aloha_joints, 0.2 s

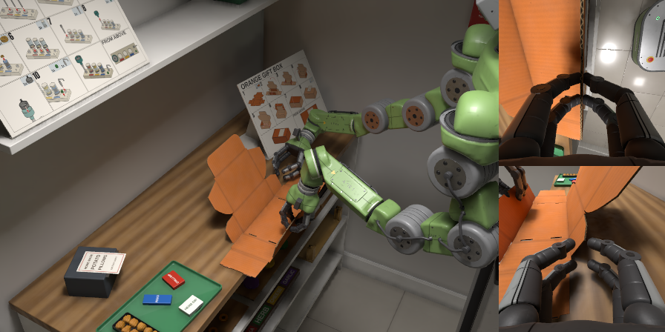R joints 32 42 8 20 103 -117 13, 603 -257 903, 26 89 -38, 96 -27 3, 16, tips 19 -16 146, 18 16 147, -18 16 147, -18 -16 147. L joints -28 -26 77 53 31 -110 54, 483 7 915, 24 -4 -97, -96 16 -25, 0, tips 19 6 146, 18 -6 146, -18 -5 146, -18 6 145. Torso joints 763. Base. Camera 180 1187 1961, 29 -77 -57, -94 -35 0
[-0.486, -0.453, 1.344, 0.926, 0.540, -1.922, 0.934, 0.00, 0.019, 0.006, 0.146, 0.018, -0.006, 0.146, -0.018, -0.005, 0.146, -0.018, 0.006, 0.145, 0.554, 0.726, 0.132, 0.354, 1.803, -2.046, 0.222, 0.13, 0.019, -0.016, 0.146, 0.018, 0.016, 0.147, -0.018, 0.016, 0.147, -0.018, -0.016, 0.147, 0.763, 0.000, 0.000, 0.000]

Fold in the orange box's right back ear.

[-0.486, -0.452, 1.344, 0.926, 0.541, -1.923, 0.935, 0.00, 0.019, -0.020, 0.130, 0.018, 0.035, 0.112, -0.018, 0.035, 0.112, -0.018, -0.030, 0.119, 0.539, 0.741, 0.102, 0.430, 1.744, -2.044, 0.022, 0.05, 0.019, -0.011, 0.146, 0.018, 0.010, 0.147, -0.018, 0.010, 0.147, -0.018, -0.010, 0.147, 0.763, 0.000, 0.000, 0.000]
